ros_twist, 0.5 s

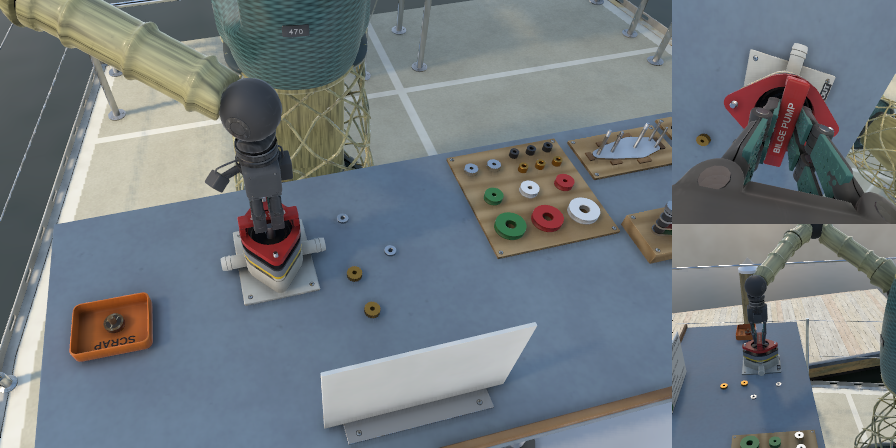R 692 -78 141, 0 0 -100, -99 -14 0, 21. Base. Camera 1305 -17 879, -62 6 -78, 10 100 0

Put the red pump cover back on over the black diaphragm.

twist: {linear: {x: 0.000, y: -0.002, z: -0.008}, angular: {x: 0.00, y: 0.00, z: 0.00}}
gripper: {position: 0.000}
cmd_vel: {linear: {x: 0.000, y: 0.000}, angular: {z: 0.000}}
